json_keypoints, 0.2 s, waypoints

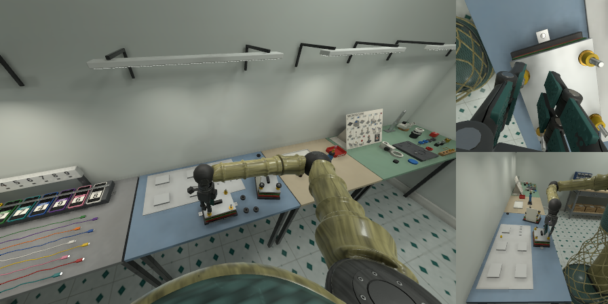R 566 -68 130, 0 1 -100, 82 -57 0, 27. Base. Camera 131 -28 830, 73 -25 -64, -32 -95 0
{"arm": {"points": [565.6, -68.8, 249.7, 546.8, -54.4, 129.8, 585.3, -81.2, 129.7]}, "base": [0.0, 0.0, 0.000]}

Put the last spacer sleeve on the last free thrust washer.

{"arm": {"points": [610.0, -75.6, 259.0, 588.5, -67.0, 138.9, 632.1, -84.3, 139.0]}}
